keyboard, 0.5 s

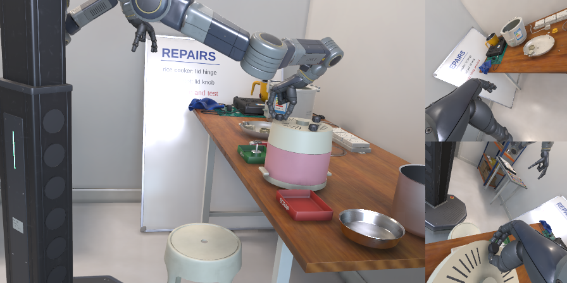R 238 250 1232, 0 100 0, -84 0 54, 21, tips 15 30 124, 24 65 126, 6 66 125, -10 43 56, -22 42 51. L -265 112 1634, 0 100 0, -55 0 -83, 96, tips 15 12 123, 23 -106 124, 6 -106 125, -10 -40 66, -21 -39 60. Base. Camera 460, 2 28 96, 100 -9 0

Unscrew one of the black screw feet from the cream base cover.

R> a1 r3 s1 e46 z7 thumb 0 -4 0 index -1 4 0 middle -1 3 1
